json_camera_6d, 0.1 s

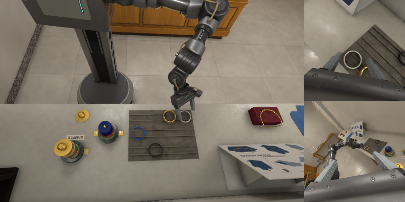R -309 -326 414, 83 46 33, -47 88 -5, 110. L 170 57 785, 27 80 53, -80 49 -34, 77. Base. Camera 765, 9 -45 -89
{"right": {"position": [-0.309, -0.326, 0.414], "rotation": [0.309, 0.116, -0.944, -0.472, 0.880, -0.047], "gripper": 0.110}, "left": {"position": [0.170, 0.057, 0.785], "rotation": [0.533, 0.335, -0.777, -0.802, 0.494, -0.337], "gripper": 0.077}, "base": [0.000, 0.000, 0.000]}

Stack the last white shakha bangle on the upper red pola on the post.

{"right": {"position": [-0.309, -0.326, 0.414], "rotation": [0.309, 0.116, -0.944, -0.472, 0.880, -0.047], "gripper": 0.110}, "left": {"position": [0.170, 0.059, 0.789], "rotation": [0.532, 0.335, -0.777, -0.802, 0.493, -0.337], "gripper": 0.077}, "base": [0.000, 0.000, 0.000]}
